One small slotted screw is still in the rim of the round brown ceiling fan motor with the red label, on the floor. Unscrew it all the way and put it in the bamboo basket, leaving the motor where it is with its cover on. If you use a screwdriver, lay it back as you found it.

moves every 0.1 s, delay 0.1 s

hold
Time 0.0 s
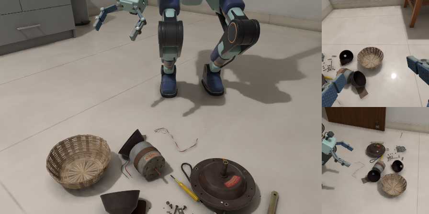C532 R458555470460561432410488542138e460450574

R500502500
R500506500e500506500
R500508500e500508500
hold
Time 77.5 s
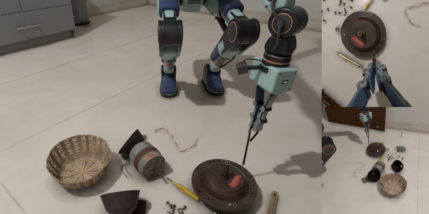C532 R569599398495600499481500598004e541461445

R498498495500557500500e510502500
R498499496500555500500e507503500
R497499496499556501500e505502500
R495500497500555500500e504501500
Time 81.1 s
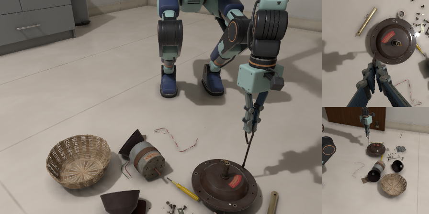C532 R565602400502600495407500462004e568458449

hold
R499502500500499500500
R499501500500497500500
R499501500499497500500
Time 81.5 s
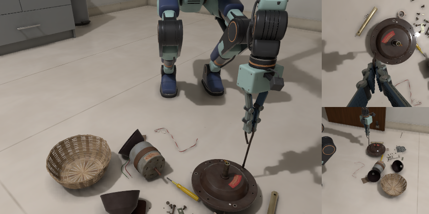C532 R565602400502600496408500462004e568458449

R500501500500497500500
R501501500500496500500
R501501501500496500500
R500501501500497500500
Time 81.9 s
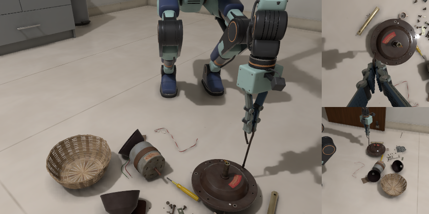C532 R565602400502600496410500457004e567457448

R499501500500497499500
R498501499500496499500
R498501499500495500500
R500502499500495500500
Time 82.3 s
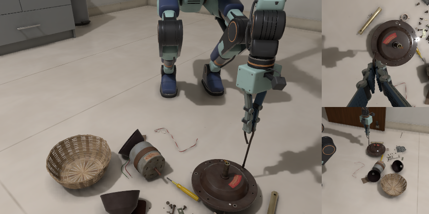C532 R564602400503600495412500452004e566457448

R500503500500496500500
hold
R501503501500499500500
hold
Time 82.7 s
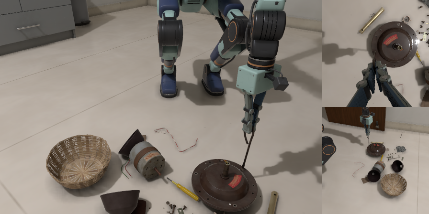C532 R564602399503600496415500447004e565457448

hold
R499503500500484500500
R498502499500468500500
R497502498500458500500
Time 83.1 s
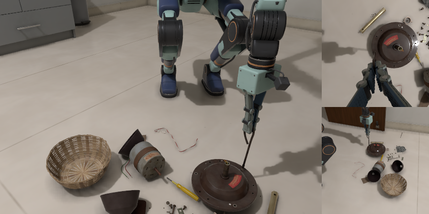C532 R564602399503600496420500439004e565457448

R498503497500451500500
R498503497501449499500
R499503497501449499500
R500503497500448499500
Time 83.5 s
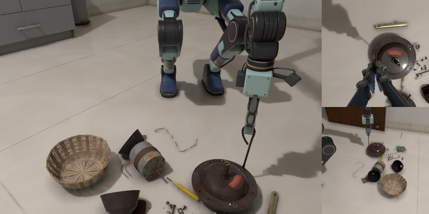C532 R563602398505600499477500403004e557458446

R500503497500452500500
R500503498500470500500
hold
R499503501500498500500
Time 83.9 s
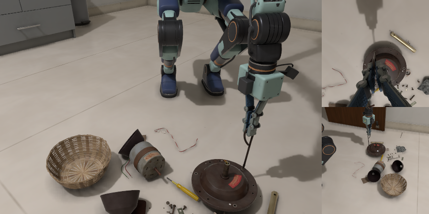C532 R564602396505600502539500408004e552461445

hold
hold
R500501501500501500500
R500500501500503500500
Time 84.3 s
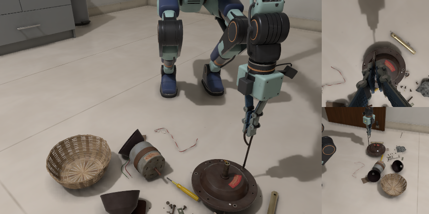C532 R563602396505600502541500409004e551461445

R500500502500505500500
R499500502500506501500
R499500502500505500500
R499500501501503500500
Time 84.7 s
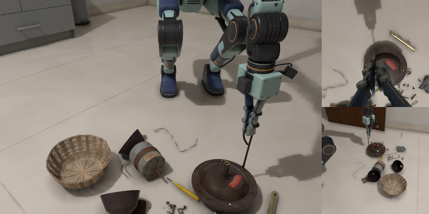C532 R563602397505600501534499406004e552460445

R499500501
R500501501
R500501501500498500500
R501501499500497500500
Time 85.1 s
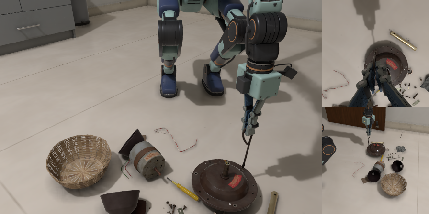C532 R563602397505600502532500405004e552460445

R501501499501496500500
R501502499501495500500
hold
hold
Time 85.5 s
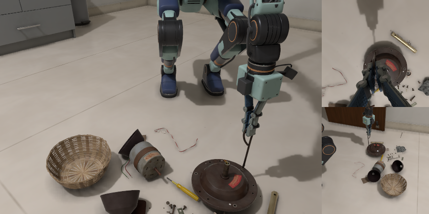C532 R563603397505600502538500408004e552461445

R501501498500478500500
R502501497500456500500
R503501497500448500500
R503501497500448499500
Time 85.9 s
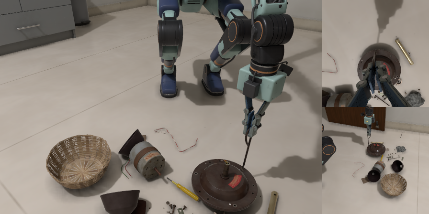C532 R564603396503600504573500432004e550462445

R504501498501448499500
R504501499501447500500
R505501500500448500500
R504501501501447500500
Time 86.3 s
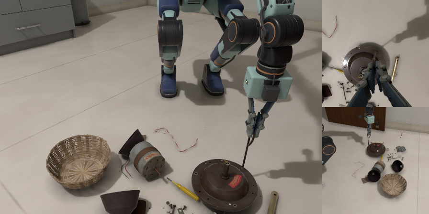C532 R566603395499600505600501503004e548465445

R504501502501447500500e491504500
R504501503501448500500e492502500
R503501503501448499500
R502501504501448499500
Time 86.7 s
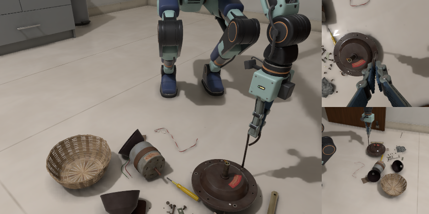C532 R568603395496600504568500574004e546466445

R502501505500448500500
R502501505500448500500
R500501504501447500500
R499501504501448499500
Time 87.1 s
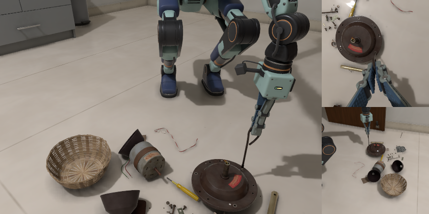C532 R568603397494600500496500600004e544464445

R498502504501448500500
R498502504501448500500
R496502504501447499500
R495502503501447499500
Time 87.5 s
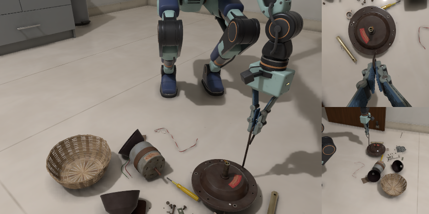C532 R568602399496600496419499559004e536463445

R496502502501448499500e476505503
R496502502501448500500e476507504
R495502501501448500500
R495502499501451499500
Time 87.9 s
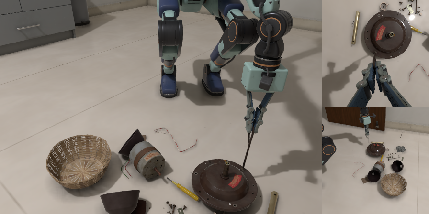C532 R566602400499600495400499494004e529465446

R496502499501469499500
hold
hold
hold
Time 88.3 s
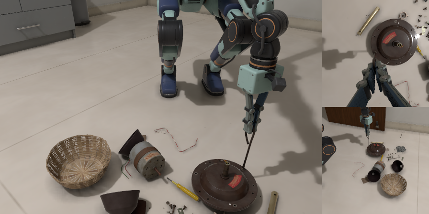C532 R565602399502600496409500458004e524467447

R500499501
R500496501500504500500
R502495501500524500500
R504496500500545500500
R505497500500554500500
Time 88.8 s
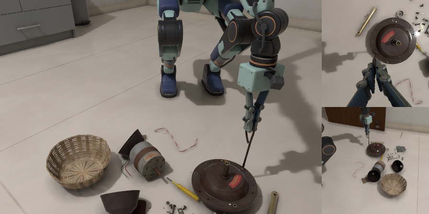C532 R565601399501600495404500472004e525465446

R504497499500556501500e521493497
R504497498500556501500e519495498
R504497498499556501500e518496498
R503497496499556500500e516497499
